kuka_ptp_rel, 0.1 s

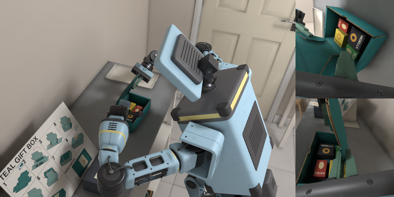R joints 116 53 -85 107 -41 38 -83, 527 -82 1002, 11 93 -35, 91 5 41, 7. L joints 119 57 -82 126 94 -44 78, 470 89 980, 27 -73 -63, -4 64 -76, 0. Torso joints 352. Base. Camera -81 1048 1975, 32 -70 -63, -89 -45 5

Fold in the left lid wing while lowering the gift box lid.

R: PTP_REL {A1 -0.46, A2 0.63, A3 0.14, A4 1.33, A5 -1.09, A6 -1.32, A7 -1.10}
R: GRIP(4.2)
L: PTP_REL {A1 -0.80, A2 0.12, A3 -0.11, A4 0.00, A5 0.62, A6 0.26, A7 -1.10}
L: GRIP(0.1)
